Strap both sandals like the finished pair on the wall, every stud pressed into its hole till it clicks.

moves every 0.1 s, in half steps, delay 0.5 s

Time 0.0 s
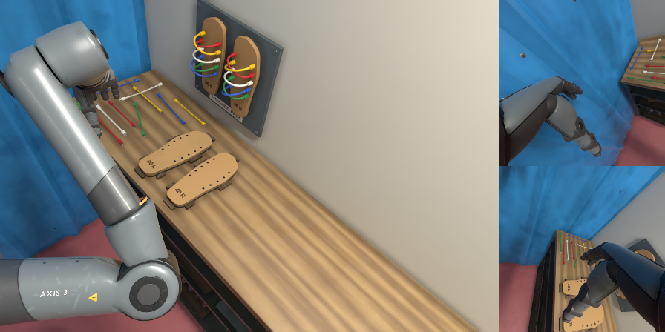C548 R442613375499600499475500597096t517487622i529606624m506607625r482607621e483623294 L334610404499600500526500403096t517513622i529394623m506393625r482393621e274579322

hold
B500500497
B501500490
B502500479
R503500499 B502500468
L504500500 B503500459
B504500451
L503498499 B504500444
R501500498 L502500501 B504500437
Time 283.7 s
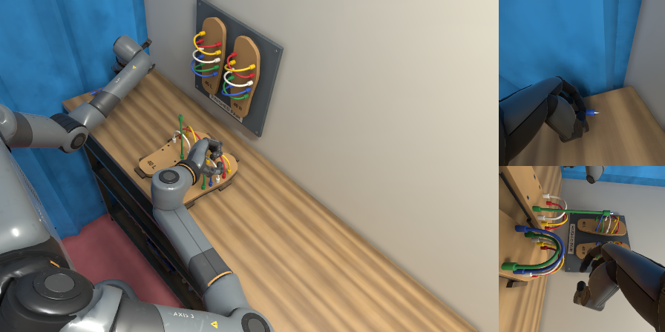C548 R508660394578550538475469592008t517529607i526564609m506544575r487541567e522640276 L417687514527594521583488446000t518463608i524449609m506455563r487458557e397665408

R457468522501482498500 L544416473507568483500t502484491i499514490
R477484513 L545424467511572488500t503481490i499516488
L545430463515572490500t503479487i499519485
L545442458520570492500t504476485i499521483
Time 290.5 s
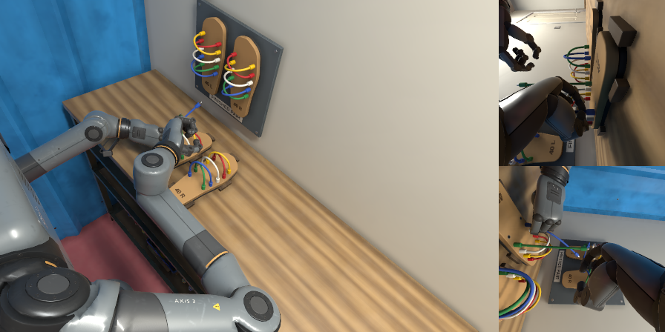C548 R489648401568547556453469583008t517529607i526564609m506544575r487541567e524636284 L466682430559553561420530552000t518462608i524448609m506455563r486457557e352681361

R500494504504500509500t500496500i500503500 L497510501
R498486504509504521500t500495500i500504500 L497502501t503479486i499519484m500500502r500501502
R496478503513506536500 L499500502t501494495i500504495m500501507r500502506
R493468501517508550500 Lt499507499i501490499m500500508r500501506
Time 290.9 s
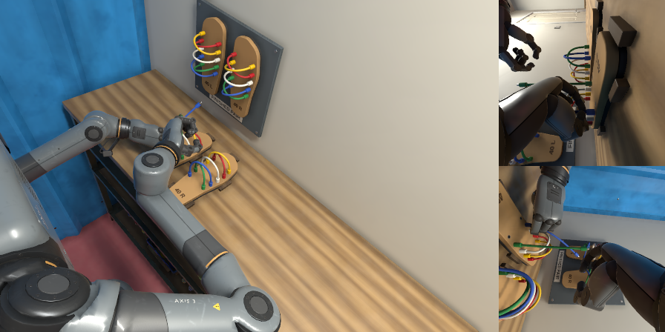C548 R489648401568547556453469583008t517529607i526564609m506544575r487541567e524636284 L466682430559553561420530552000t518462608i524448609m506455563r486457557e352681361

R493466501521510559500e486534493 L497500501t499509500i501488500m500500506r500501506
R493468501524510562500e481540492 L498498499t499510501i501488501m500500506r500501505
R495474502523510564500 L496498495t500506501i501494501
R494478503521510563500 L490496488t500502500i500499500e495496484
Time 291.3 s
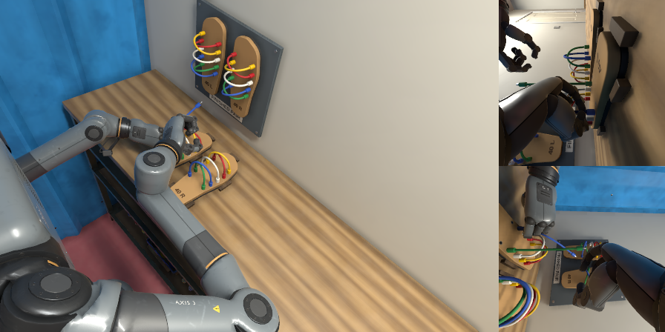C548 R489645402561554557461457582014t517525607i526567609m506544575r487541567e523639282 L466682430559554561420530551000t518462608i524448609m506456566r487458559e352681361

R494482503521508563500 L477494479t500499500i500501500e483492473
R494486503523508564500 L464492479t500499500e468486472
R494492503523508564500 L456498502500498500500
R495496504523508564500 L454508535501496498500
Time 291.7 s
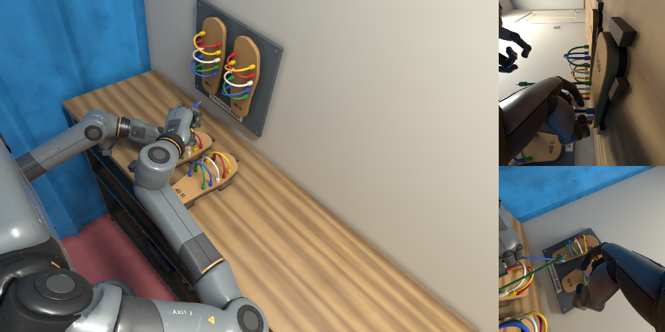C548 R487639402536568564494434575014t517525607i526568609m506544575r487541567e519648281 L465682430559554561420530551009t517472607i526435609m506456574r487460566e351681361

R496502507521506563500 L458512571501496498500
R495506509521506563500e432558496 L459504598501494498500e488490553
R495512509523506564500 L462476602503492499500
R494516508522504566500 L466448590504492497500
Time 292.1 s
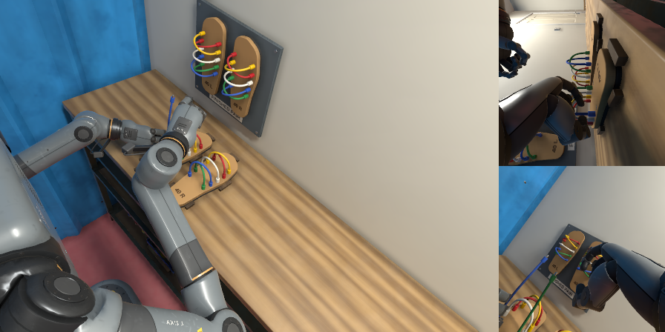C548 R484635403506568574533429562014t517525607i526568609m506544575r487541567e509661280 L458681427558554561419530551009t517471607i526436609m506456575r487460566e346678356

R494520506520504565500 L472424571504492497500
R494522506520504565500 L477414551503494499500
R495528509520502565500e420530494 L485426533501496498500
R496532512520502565500e445518489 L492450519500496500500
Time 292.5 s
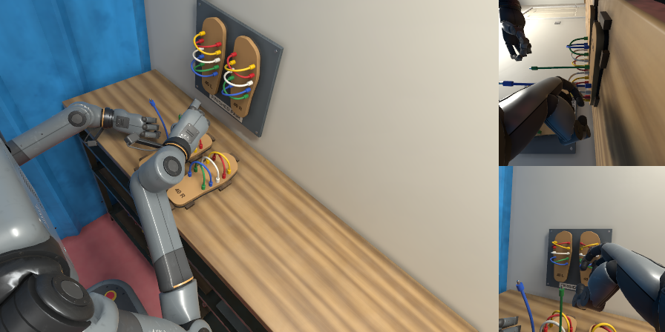C548 R482636405480551584568446549014t517525607i526568609m506544575r487541567e494674279 L449681446556552564417530548008t517471607i525436609m506456575r487460566e342676366

R496536512520502565500e456512488 L499474506
R496538512520502565500e458510489
R493540512519500562500e447510497
R492538516517500554500e430510508
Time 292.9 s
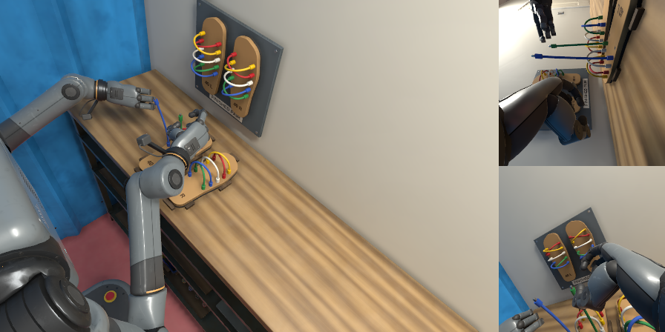C548 R481640407463522590588479542014t517525607i526568609m506544575r487541567e474683278 L444664458554550567416531545008t517471607i525436609m506456575r487460566e342673377

R490530524513500541500e435506520
R490518528508500524500e452500527
R491508525503500511500
R495504518
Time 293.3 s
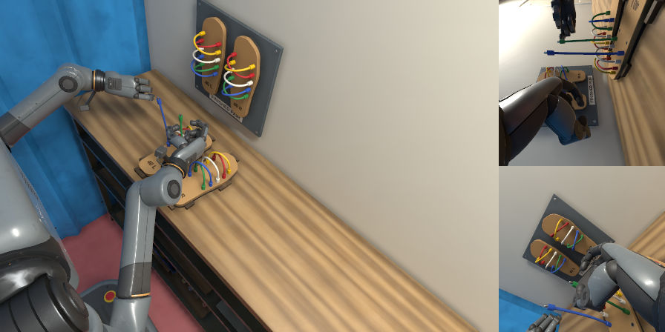C548 R480647410461489591590518541014t517525607i526568609m506544575r487541567e464686276 L444660459553551568415530544008t517471607i525436609m506456575r487460566e342673378

R498500508
R499500502
hold
hold
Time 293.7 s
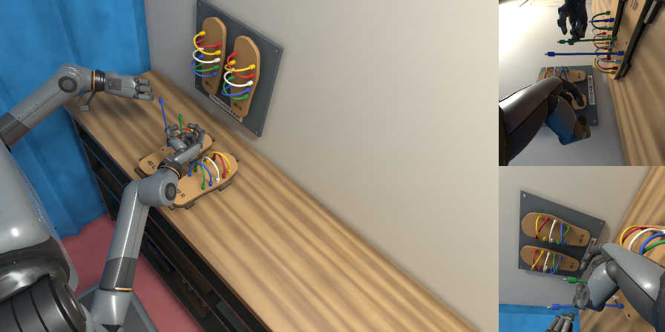C548 R477651416464475590584534543014t517525607i526568609m506544575r487541567e453686281 L444660459553551568415530544008t517471607i525436609m506456575r487460566e342673378

hold
hold
hold
hold
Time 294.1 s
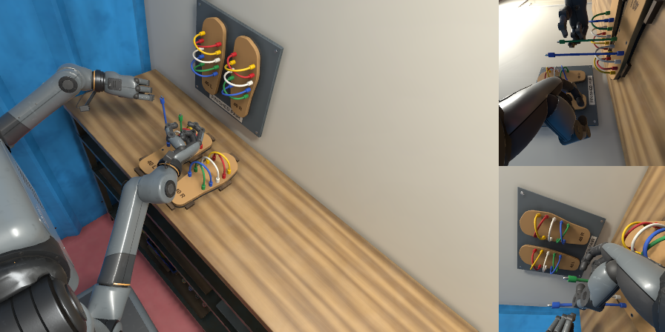C548 R477651417464475590584534542014t517525607i526568609m506544575r487541567e452686283 L444660459553551568415530544008t517471607i525436609m506456575r487460566e342673378

hold
R498498504504500502500t500504500i500496500
R495498504505500503500t500505500e495500504
R495498504504500502500i500496500e504500502
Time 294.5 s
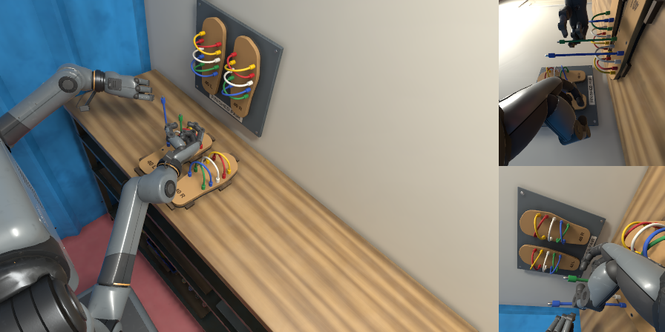C548 R477651417464475590584534542014t517525607i526568609m506544575r487541567e452686283 L444660459553551568415530544008t517471607i525436609m506456575r487460566e342673378

R497498505i500495500e508500502
L500500500
R500500500t500501500i500495500
Rt500502500i500495500
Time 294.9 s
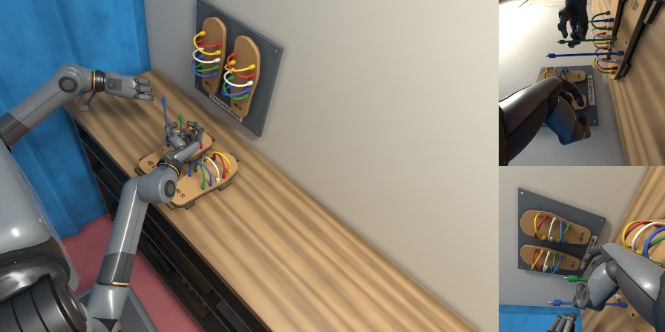C548 R477650417465473590584534543010t517527607i526565609m506544575r487541567e451686283 L444660459553551568415530544008t517471607i525436609m506456575r487460566e342673378

Rt500503500i500495500
Rt500503500i500495500
R500500500t500504500i500495500
Rt500504500i500495500
